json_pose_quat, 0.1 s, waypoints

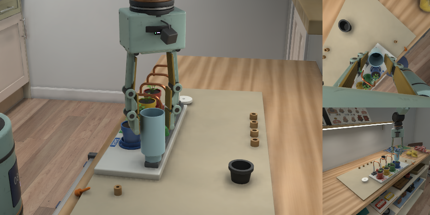R 492 -307 999, -1 1 -100, -98 -17 1, 66. Base. Camera 348 -1257 1412, 16 91 -37, 98 -17 -1
{"arm": {"position": [0.492, -0.307, 0.999], "rotation": [0.000, 0.766, -0.643, -0.005], "gripper": 0.066}, "base": [0.000, 0.000, 0.000]}

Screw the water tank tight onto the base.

{"arm": {"position": [0.492, -0.306, 0.999], "rotation": [0.001, 0.804, -0.594, -0.004]}, "base": [0.000, 0.000, 0.001]}
